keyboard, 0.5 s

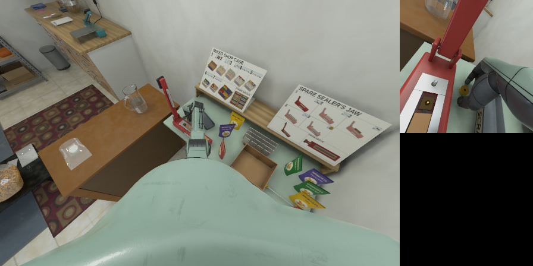R -95 873 674, 0 100 0, -51 0 86, 26, tips 20 25 149, 20 87 150, 8 52 89, -13 48 80. Camera 1644, 0 86 51, 100 0 0

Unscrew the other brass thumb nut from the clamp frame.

> r18 w1 x1
